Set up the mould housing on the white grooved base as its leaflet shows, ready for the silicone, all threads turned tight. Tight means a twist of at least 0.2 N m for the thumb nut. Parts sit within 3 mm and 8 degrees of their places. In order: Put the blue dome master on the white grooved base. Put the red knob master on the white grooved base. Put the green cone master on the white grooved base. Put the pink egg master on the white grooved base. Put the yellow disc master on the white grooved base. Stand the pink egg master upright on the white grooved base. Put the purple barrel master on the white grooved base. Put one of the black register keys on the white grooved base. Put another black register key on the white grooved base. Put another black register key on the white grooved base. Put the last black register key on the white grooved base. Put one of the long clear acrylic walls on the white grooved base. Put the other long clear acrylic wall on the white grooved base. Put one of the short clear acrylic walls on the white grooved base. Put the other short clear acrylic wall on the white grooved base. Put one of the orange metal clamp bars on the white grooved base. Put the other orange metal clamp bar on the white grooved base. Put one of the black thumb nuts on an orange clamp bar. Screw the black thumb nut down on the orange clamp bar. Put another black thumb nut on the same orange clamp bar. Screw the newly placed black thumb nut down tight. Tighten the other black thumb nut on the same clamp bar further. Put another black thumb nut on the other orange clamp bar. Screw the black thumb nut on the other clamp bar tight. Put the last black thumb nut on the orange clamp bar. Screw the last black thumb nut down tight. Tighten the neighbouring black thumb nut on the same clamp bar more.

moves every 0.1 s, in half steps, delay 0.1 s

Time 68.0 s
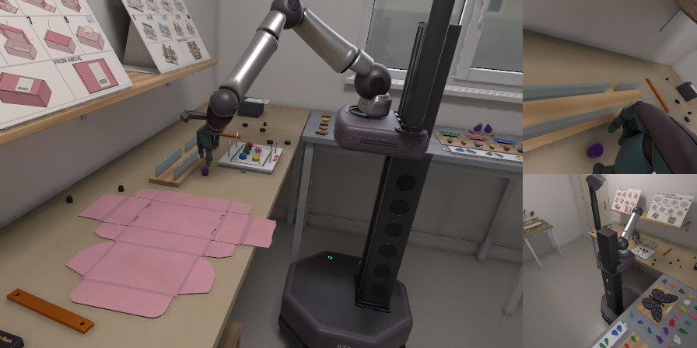C525 R460615514501600500455500589031t516515624i515578625m506543574r490540566l478539559e517503541

R501526503
R503540504i500495500
R503544504t499504500i500495500
R503538504
R504530502t500504500i500495500
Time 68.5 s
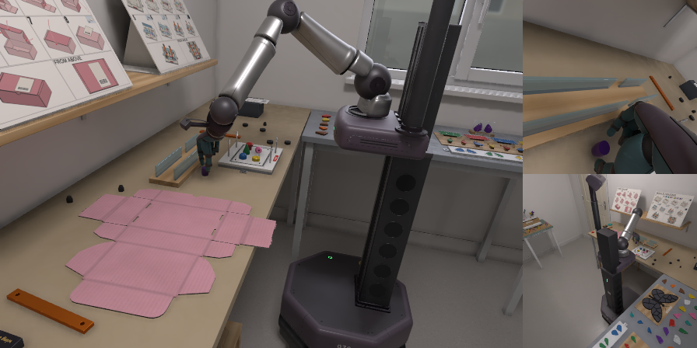C525 R460621515501600500455500589022t515521624i515571625m506543574r490540566l478539559e515506540

R502518501t500504500i500495500
Rt500504500i500495500
R502504501t500504500i500495500
Rt500504500i500495500
Rt500504500i500495500
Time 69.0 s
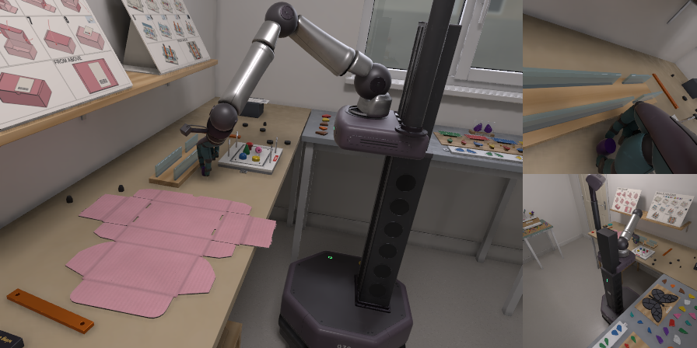C525 R460625515501600500455500589013t515526624i515564625m506543574r490540566l478539559e513509540

Rt500499500i500499500
Rt500504499i500496499
Rt500509498i501492497m500500497r500500497l501501498
R504488502t501512497i502489496
R507472504m500500497r500500497l501501497
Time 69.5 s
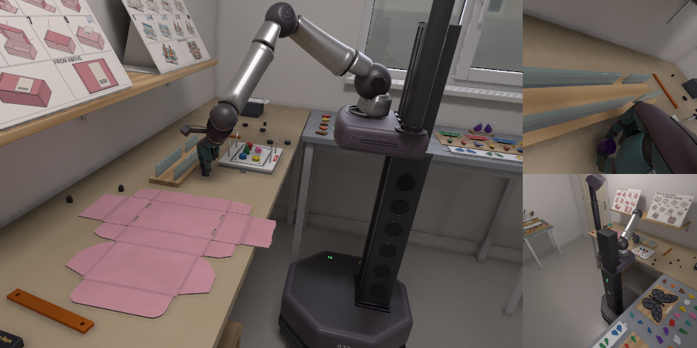C525 R460625515501600500455500589010t515527624i515562625m507544573r490540564l479539558e513509539

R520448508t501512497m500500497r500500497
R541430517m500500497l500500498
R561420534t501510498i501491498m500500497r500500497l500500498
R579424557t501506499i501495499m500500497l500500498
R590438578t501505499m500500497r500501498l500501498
